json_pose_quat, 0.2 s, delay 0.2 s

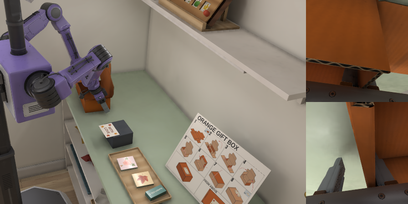R 487 21 829, 38 -16 -91, 27 96 -5, 51. L 531 256 820, 43 -12 -89, 26 96 0, 7. Base. Camera -311 -1351 1874, 54 65 -53, 80 -59 9
{"right": {"position": [0.487, 0.021, 0.829], "rotation": [0.205, 0.126, 0.969, -0.055], "gripper": 0.051}, "left": {"position": [0.531, 0.256, 0.820], "rotation": [0.227, 0.128, 0.965, -0.032], "gripper": 0.007}, "base": [0.000, 0.000, 0.000]}

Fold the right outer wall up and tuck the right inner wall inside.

{"right": {"position": [0.487, 0.013, 0.812], "rotation": [0.201, 0.124, 0.970, -0.061], "gripper": 0.049}, "left": {"position": [0.531, 0.256, 0.806], "rotation": [0.231, 0.131, 0.963, -0.034], "gripper": 0.000}}
